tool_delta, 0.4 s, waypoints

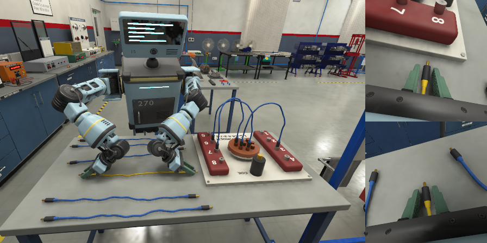R -422 588 646, -79 61 -6, -8 0 100, 26. L 60 588 682, 77 63 6, 8 0 -100, 26. Base. Camera 604, 1 44 90, 100 -3 0

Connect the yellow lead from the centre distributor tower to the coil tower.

R499500500500500500500 L499500500500500500500 B500500500
